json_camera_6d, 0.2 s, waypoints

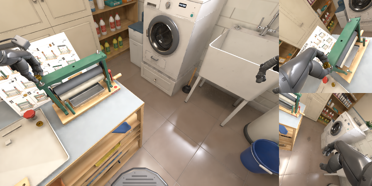R 397 -28 382, 0 64 77, -34 -72 60, 33, tips 15 23 125, 24 70 126, 6 71 126, -10 40 66, -21 39 60. L -386 -61 472, 0 64 77, 24 75 -62, 18, tips 15 -30 124, 24 -62 125, 6 -64 125, -10 -43 56, -22 -42 51. Base. Head 0 50. Camera 1439, 0 -64 -77
{"right": {"position": [0.397, -0.028, 0.382], "rotation": [-0.939, 0.265, -0.220, -0.344, -0.724, 0.597], "gripper": 0.033, "thumb": [0.015, 0.023, 0.125], "index": [0.024, 0.070, 0.126], "middle": [0.006, 0.071, 0.126], "ring": [-0.010, 0.040, 0.066], "little": [-0.021, 0.039, 0.060]}, "left": {"position": [-0.386, -0.061, 0.472], "rotation": [0.972, -0.181, 0.151, 0.236, 0.746, -0.623], "gripper": 0.018, "thumb": [0.015, -0.030, 0.124], "index": [0.024, -0.062, 0.125], "middle": [0.006, -0.064, 0.125], "ring": [-0.010, -0.043, 0.056], "little": [-0.022, -0.042, 0.051]}, "base": [0.000, 0.000, 0.000], "head": [-0.001, 0.873]}

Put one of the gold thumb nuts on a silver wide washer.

{"right": {"position": [0.397, -0.028, 0.382], "rotation": [-0.939, 0.265, -0.219, -0.344, -0.725, 0.597], "gripper": 0.033, "thumb": [0.015, 0.023, 0.125], "index": [0.024, 0.070, 0.126], "middle": [0.006, 0.071, 0.126], "ring": [-0.010, 0.040, 0.066], "little": [-0.021, 0.039, 0.059]}, "left": {"position": [-0.387, -0.059, 0.473], "rotation": [0.972, -0.181, 0.152, 0.237, 0.745, -0.624], "gripper": 0.003, "thumb": [0.019, -0.057, 0.114], "index": [0.022, -0.049, 0.120], "middle": [0.006, -0.052, 0.120], "ring": [-0.010, -0.043, 0.056], "little": [-0.022, -0.042, 0.051]}, "base": [0.000, 0.000, 0.000], "head": [0.000, 0.873]}
